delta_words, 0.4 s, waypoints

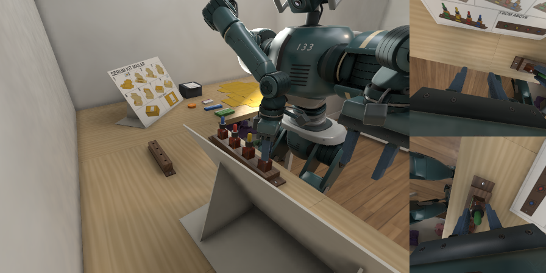R 174 366 530, 0 100 -1, -47 -1 -88, 35. L 294 260 326, -1 100 -1, -49 0 87, 47. Base. Camera 454, -2 49 87, 100 4 0

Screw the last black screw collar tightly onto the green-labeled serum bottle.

R down 1 ccw 18 L right 0 B500500500
